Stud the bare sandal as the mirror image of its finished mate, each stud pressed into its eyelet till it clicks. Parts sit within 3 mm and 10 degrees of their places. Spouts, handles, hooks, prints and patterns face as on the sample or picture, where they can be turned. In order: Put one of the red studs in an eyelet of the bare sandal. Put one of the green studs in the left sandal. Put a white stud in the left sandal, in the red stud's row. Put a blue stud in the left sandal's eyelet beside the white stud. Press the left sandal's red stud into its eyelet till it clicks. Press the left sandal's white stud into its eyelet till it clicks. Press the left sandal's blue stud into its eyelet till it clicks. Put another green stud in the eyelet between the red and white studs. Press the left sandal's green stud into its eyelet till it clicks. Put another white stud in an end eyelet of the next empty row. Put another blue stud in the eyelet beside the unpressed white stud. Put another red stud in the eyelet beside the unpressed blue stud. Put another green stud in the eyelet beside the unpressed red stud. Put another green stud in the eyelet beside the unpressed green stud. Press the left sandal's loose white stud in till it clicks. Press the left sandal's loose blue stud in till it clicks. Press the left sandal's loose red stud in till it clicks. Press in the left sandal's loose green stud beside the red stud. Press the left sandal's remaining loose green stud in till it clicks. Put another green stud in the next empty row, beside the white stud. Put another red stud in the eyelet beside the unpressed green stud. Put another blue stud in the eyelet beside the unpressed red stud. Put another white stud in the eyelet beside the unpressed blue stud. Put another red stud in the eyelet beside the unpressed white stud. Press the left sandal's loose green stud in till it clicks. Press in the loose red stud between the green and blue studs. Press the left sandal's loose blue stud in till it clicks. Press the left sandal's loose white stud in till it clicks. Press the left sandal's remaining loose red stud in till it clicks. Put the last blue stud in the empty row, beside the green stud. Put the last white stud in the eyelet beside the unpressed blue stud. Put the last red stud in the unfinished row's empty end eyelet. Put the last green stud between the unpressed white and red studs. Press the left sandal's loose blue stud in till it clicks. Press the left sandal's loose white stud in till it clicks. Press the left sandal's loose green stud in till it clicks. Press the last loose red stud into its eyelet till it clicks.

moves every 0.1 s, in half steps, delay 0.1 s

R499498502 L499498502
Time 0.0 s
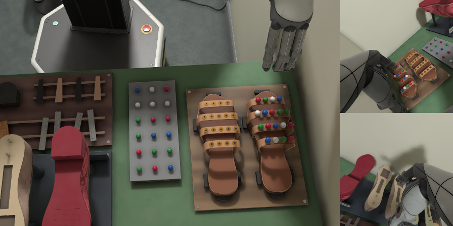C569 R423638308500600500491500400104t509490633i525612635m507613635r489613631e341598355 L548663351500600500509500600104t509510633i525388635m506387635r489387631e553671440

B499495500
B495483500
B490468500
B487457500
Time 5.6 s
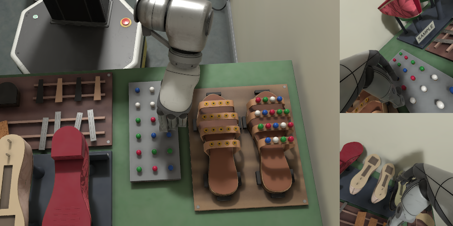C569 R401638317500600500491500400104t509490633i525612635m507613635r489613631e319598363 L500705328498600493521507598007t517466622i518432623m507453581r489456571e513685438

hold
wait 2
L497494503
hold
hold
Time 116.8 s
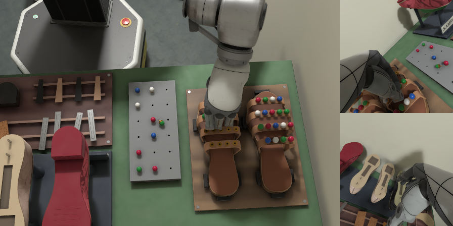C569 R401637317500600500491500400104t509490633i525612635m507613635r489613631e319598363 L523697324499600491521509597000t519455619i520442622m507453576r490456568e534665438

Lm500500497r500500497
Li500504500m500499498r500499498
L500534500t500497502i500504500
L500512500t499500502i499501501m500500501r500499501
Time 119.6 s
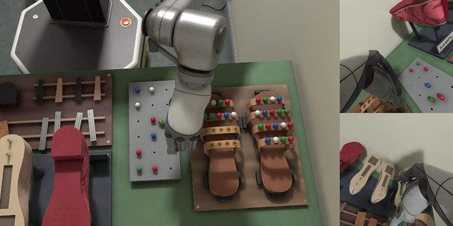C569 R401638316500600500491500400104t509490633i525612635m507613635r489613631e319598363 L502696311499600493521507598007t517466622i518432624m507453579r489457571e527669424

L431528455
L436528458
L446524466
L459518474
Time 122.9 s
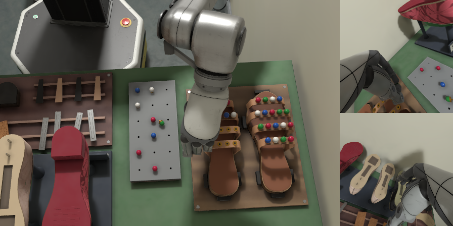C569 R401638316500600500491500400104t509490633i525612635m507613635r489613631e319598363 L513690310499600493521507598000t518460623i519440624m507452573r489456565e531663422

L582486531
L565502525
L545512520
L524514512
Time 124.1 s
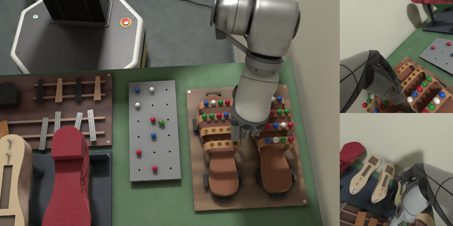C569 R401638316500600500491500400104t509490633i525612635m507613635r489613631e319598363 L534693317499600493521507598000t518460623i519440624m507452573r489456565e537659431

L499506502
L499504502
hold
Lt500496498i501503499
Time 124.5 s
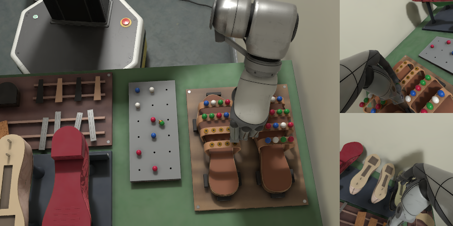C569 R401638316500600500491500400104t509490633i525612635m507613635r489613631e319598363 L534695317499600493521507598000t518460623i519439624m507452573r489456565e537660431

hold
hold
Lt500498499i500501499
Lt500500501i499500500
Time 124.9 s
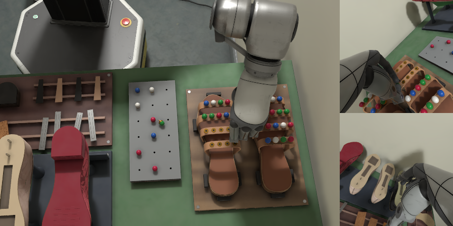C569 R401638316500600500491500400104t509490633i525612635m507613635r489613631e319598363 L534695317499600493521507598000t518460622i520439624m507452573r489456565e536660431

L497498503t500501501
Lt500502500i500499500
L499498502
Lt500502500i500498500
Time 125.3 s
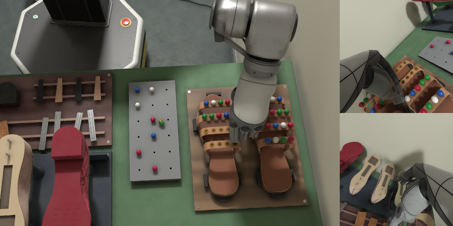C569 R401638316500600500491500400104t509490633i525612635m507613635r489613631e319598363 L534695317499600493521507598000t518461623i519439624m507452573r489456565e536660431

Lt500501500m500500502r500500502
Lr500501503
L498492501t500502500i500497500m500500502r500501504
L499486502t499504500i499496500m499500502r500501504
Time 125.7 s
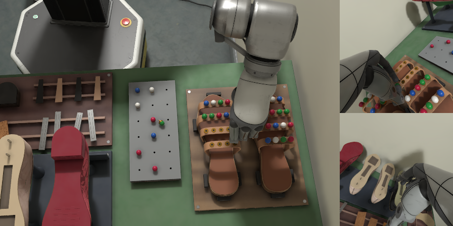C569 R401638316500600500491500400104t509490633i525612635m507613635r489613631e319598363 L534695317499600493521507598002t518462623i519437624m507452575r489456567e536660431

L491482505m499500502
L475482507m500501504
L458486512m500501504r500500501
L438494516m500500502
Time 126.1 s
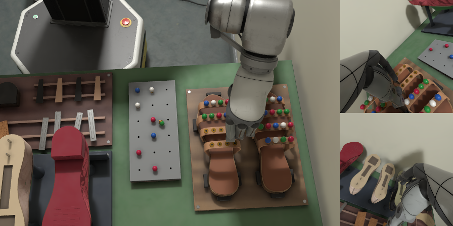C569 R401638316500600500491500400104t509490633i525612635m507613635r489613631e319598363 L531692318499600493521507598007t517466623i518433624m507453578r489457571e537660432

L423504520m500500501
L414512521
L412518521i500500499m500500501
L413522523
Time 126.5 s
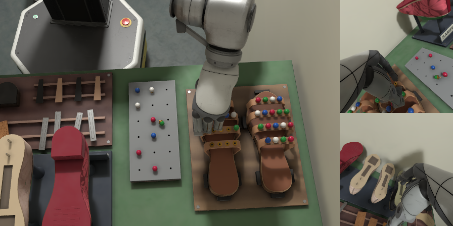C569 R401638316500600500491500400104t509490633i525612635m507613635r489613631e319598363 L514693322499600493521507598007t517466623i518433624m507453579r489457571e534665434

L415528523
L417534522e457546504
L430534518
L448532513
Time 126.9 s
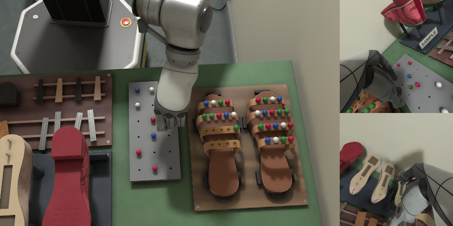C569 R401638316500600500491500400104t509490633i525612635m507613635r489613631e319598363 L497700326499600493520507598007t517466623i518432623m507453580r489457571e526673436

L469526509
L485514504
hold
L499498502
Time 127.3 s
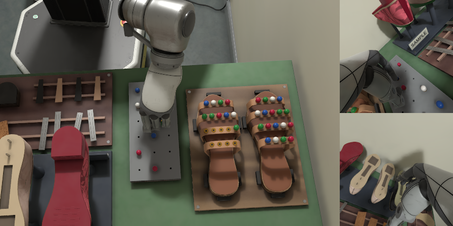C569 R401638316500600500491500400104t509490633i525612635m507613635r489613631e319598363 L491705327499600493521507598007t517466623i518432623m507453580r489457571e522678437

hold
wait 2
L494512502
L490524503t500497499i500501500
L491524505t501494500i501505501
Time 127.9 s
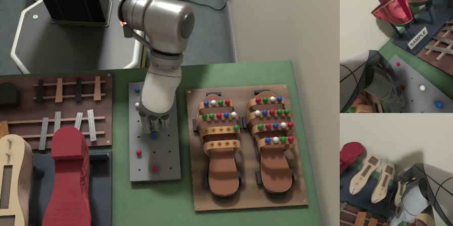C569 R401638316500600500491500400104t509490633i525612635m507613635r489613631e319598363 L490707327499600493521507598007t517466623i518432623m507453580r489457571e521679437

L495516504i501505500
Lt501495500i501505500
L499502502t501495500i500506500
Lt500499500i500505500
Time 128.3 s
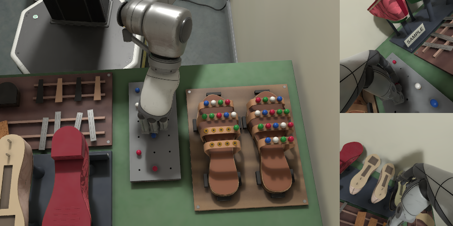C569 R401638316500600500491500400104t509490633i525612635m507613635r489613631e319598363 L490710328499600493521507598000t518460622i519437624m507453580r489457571e520680438

Lt500499500i500501500
Lt501496498i501503497m500500499r500500499
Lt501494498i501504497m500500496r500500497
L501496502
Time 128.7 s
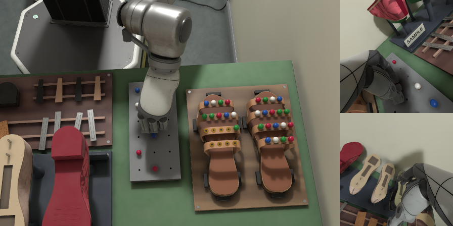C569 R401638316500600500491500400104t509490633i525612635m507613635r489613631e319598363 L490710328499600493521507598000t518460622i519439624m507453580r489457571e519680438

L498488501m500500496r500500497
L500478500m500500497r500500497
L504468499t500496499i500503499m500500497r500500497
L514460498m500499498r500499498
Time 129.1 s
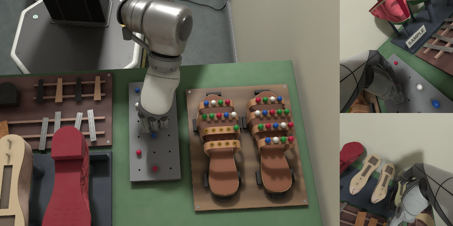C569 R401638316500600500491500400104t509490633i525612635m507613635r489613631e319598363 L490708327499600493521507598000t518459623i519439624m507453574r489457567e520680438

L531456493
L551454487
L564456484
L574458483
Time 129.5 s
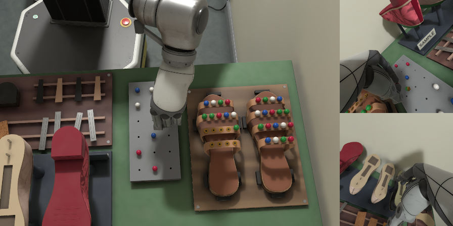C569 R401638316500600500491500400104t509490633i525612635m507613635r489613631e319598363 L499699325499600493521507598000t518459623i519438624m507452573r489456565e526674435

L580462481
L582468481
L582474481
L578478482
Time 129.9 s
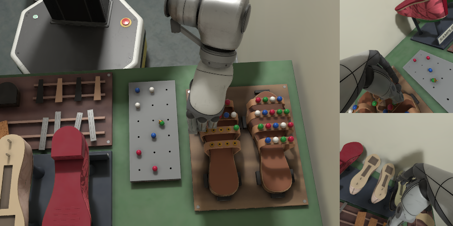C569 R401638316500600500491500400104t509490633i525612635m507613635r489613631e319598363 L516692320499600493521507598000t518459623i519438624m507452573r489456565e533665433

L566484485e510480483
L549492488e504490484
L527498494
L510498499
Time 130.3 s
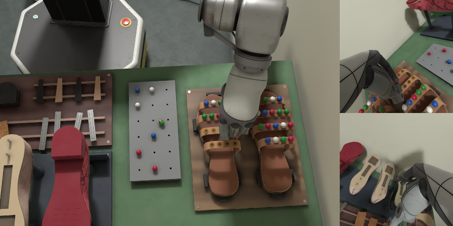C569 R401638316500600500491500400104t509490633i525612635m507613635r489613631e319598363 L529690317498600493521507598000t518459623i519438624m507452573r489456565e536660431

L501498502
hold
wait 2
L499508502
L499516504
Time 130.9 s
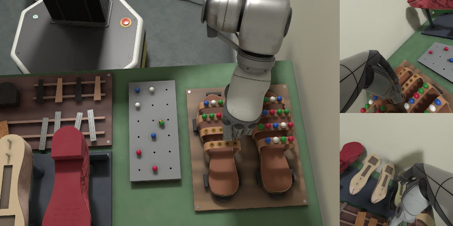C569 R401638316500600500491500400104t509490633i525612635m507613635r489613631e319598363 L530690317499600493521507598000t518459623i519438624m507452573r489456565e537659430

L499516504
L499510502
L499506502
L497504503
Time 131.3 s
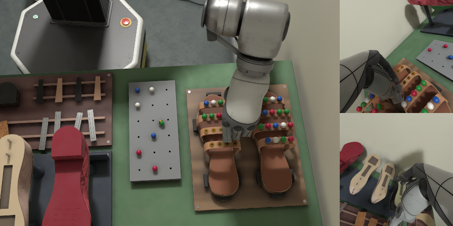C569 R401638316500600500491500400104t509490633i525612635m507613635r489613631e319598363 L530694317499600493521507598000t518459623i519438624m507452573r489456565e536661431

hold
hold
hold
Lt500498499i501502499
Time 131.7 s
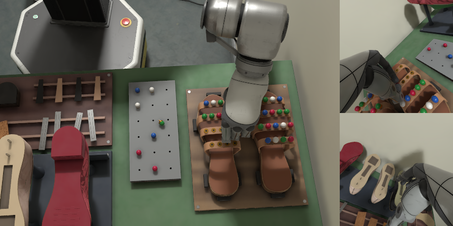C569 R401638316500600500491500400104t509490633i525612635m507613635r489613631e319598363 L530695317499600493521507598000t518459623i519438624m507452573r489456565e536661431

Lt500501500i500501500
Li500499500
Lt500501500
Lt500501500i500498500
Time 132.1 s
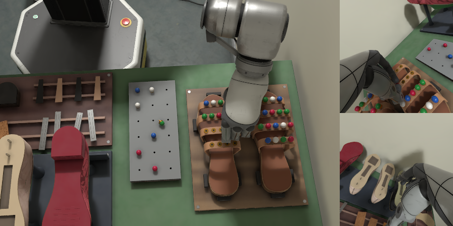C569 R401638316500600500491500400104t509490633i525612635m507613635r489613631e319598363 L530695317499600493521507598000t518460623i519438624m507452573r489456565e536661431

Lt500502500m500500501r500500501
L499494502t499503500i499497500m500501503r500501503
L499486502t499506500i499495500m500502504r500501504
L490482501i499496500m500501504r500500504
L473482501r500500503
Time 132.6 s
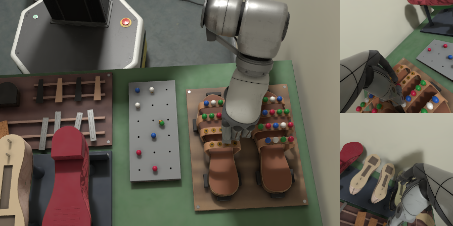C569 R401638316500600500491500400104t509490633i525612635m507613635r489613631e319598363 L530693317499600493521507598004t517464623i518434624m507454576r489457569e536661431

L451492504m500500502
L430502504m500500502
L416514504m500499502
L405524502
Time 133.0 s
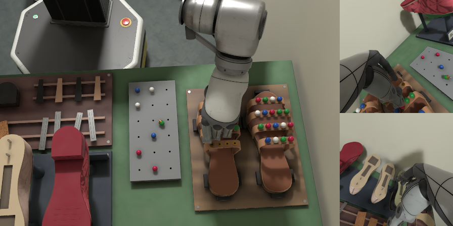C569 R401638316500600500491500400104t509490633i525612635m507613635r489613631e319598363 L518693317499600493521507598007t517466623i518432624m507454579r489457571e534663430

L403532503t500500499
L406536504
L418536505
L438534503
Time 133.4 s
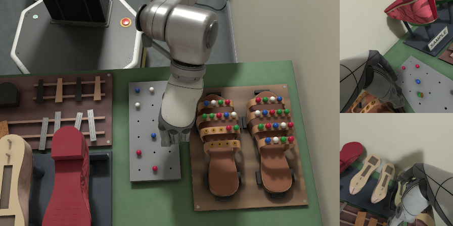C569 R401638316500600500491500400104t509490633i525612635m507613635r489613631e319598363 L498700318499600493521507598008t517466622i518432624m507453580r489457571e526672429

L461524503
L482514503
L492504502
hold
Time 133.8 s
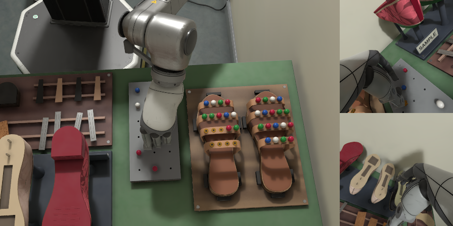C569 R401638316500600500491500400104t509490633i525612635m507613635r489613631e319598363 L492705318499600493521507598008t517466622i518432624m507453580r489457571e521677428

hold
hold
L495510504
L491524505t500499500i500502499
L493524504t501496501i501506500
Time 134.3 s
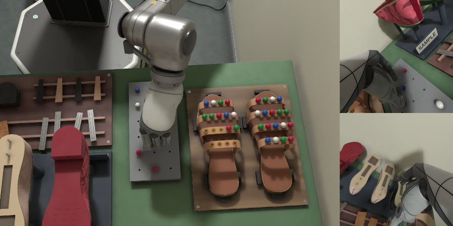C569 R401638316500600500491500400104t509490633i525612635m507613635r489613631e319598363 L491706318499600493521507598008t517466622i518432624m507453580r489457571e520677428

L497516503
L499508502t501495500i501505500
Lt501494500i501506500
Lt501494500
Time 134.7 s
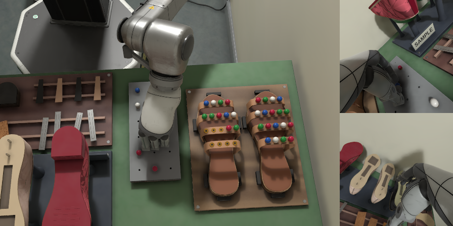C569 R401638316500600500491500400104t509490633i525612635m507613635r489613631e319598363 L490710318499600493521507598001t517462623i519438624m507453580r489457571e519679429

Lt500499499i500501499
Lt500496498i500504497m500500498r500500499
Lt500496497m500500496r500500497
L498496501t501495498i501505497
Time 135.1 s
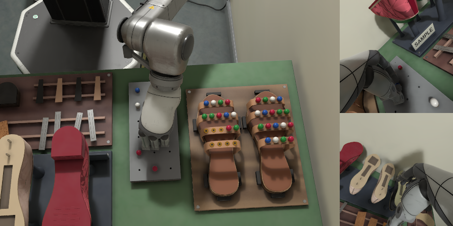C569 R401638316500600500491500400104t509490633i525612635m507613635r489613631e319598363 L490710318499600493521507598000t518461623i519439624m507453580r489457571e519679429

L499488502t500495499i501505498m500500497r500500497
L501478502t500496499i501504498m500500497r500500497
L511468501t500496499i500504499m500500497r500500497
L525464501i500503499m500500497r500499498
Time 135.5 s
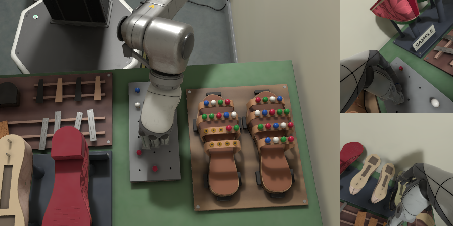C569 R401638316500600500491500400104t509490633i525612635m507613635r489613631e319598363 L491708318499600493521507598000t518460623i519440624m507453575r489457567e520678429

L544456500
L560450499
L575446499e537460498
L583446499m500500501
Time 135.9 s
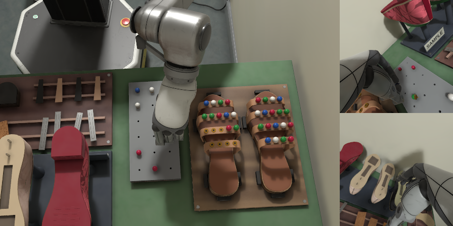C569 R401638316500600500491500400104t509490633i525612635m507613635r489613631e319598363 L500700318499600493521507598000t518460623i519440624m507453572r489456565e526672429

L587450498
L587458498
L573476500t500496499
L554494501
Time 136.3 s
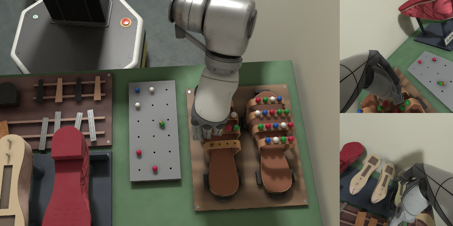C569 R401638316500600500491500400104t509490633i525612635m507613635r489613631e319598363 L518690317499600493521507598000t518460623i519440624m507453573r489456565e534662429

L530504502
L511502501
L501500502
hold
